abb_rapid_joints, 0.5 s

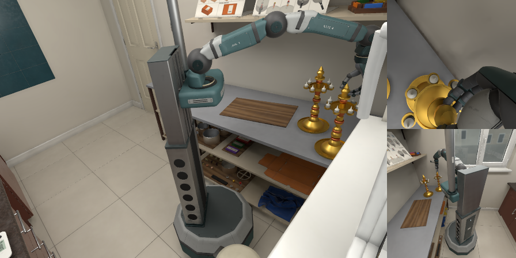R joints 0 64 45 71 26, 705 24 350, -54 27 -80, 71 -36 -60, 28, tips 12 25 124, 22 68 125, 4 69 125. Torso joints 810. Base. Camera 244 -1036 865, -21 82 -53, 98 15 -15
MoveAbsJ [0.4,64.1,45.3,70.7,26.1], vmax, fine, tool0;
g_MoveTo 28.4;
Set_thumb [12.3,25.2,123.9];
Set_index [22.3,68.4,125.2];
Set_middle [4.0,68.7,125.0];
Set_torso [809.7];
Set_base [0.0,0.0,0.0];

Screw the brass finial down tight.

MoveAbsJ [1.3,58.5,55.8,65.5,58.0], vmax, fine, tool0;
g_MoveTo 13.5;
Set_thumb [22.1,58.2,110.9];
Set_index [20.5,46.1,118.1];
Set_middle [4.1,56.7,120.9];
